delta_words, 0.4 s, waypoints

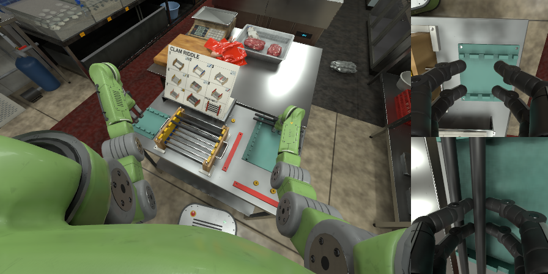R 437 759 510, 19 91 38, -41 42 -81, 11, tips 19 -13 146, 18 14 146, -18 14 146, -18 -13 146. L -368 617 474, 0 100 0, -89 0 45, 34, tips 18 25 147, 18 -25 147, -18 -24 146, -18 25 147. Base. Head 13 60. Camera 784, 0 87 50, 100 0 0

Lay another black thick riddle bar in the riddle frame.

R left 1 up 6 close 11t500511496i500485494m500484494r500515494 L right 0 open 1t500499500i500499500m500499500r500500500 B500500500 E499499
